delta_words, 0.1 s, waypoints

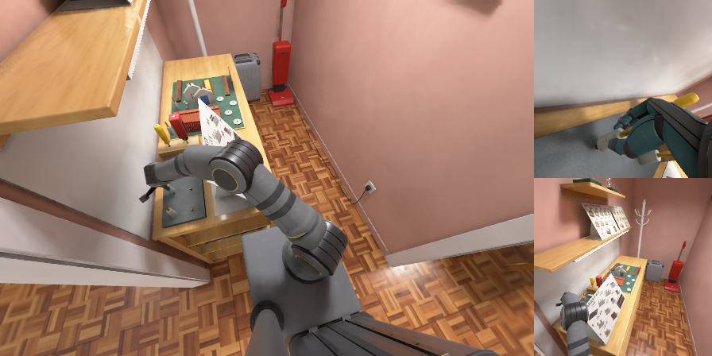R -408 628 355, -1 100 1, -71 -1 70, 14, tips 13 25 105, 19 51 106, 4 52 105. Base. Head -15 58. Camera 715, 0 85 53, 100 0 0

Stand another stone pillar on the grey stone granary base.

R right 4 down 2 near 2 tipleft 2 close 14t503512497i499492497m500497499 B500501499 E501498
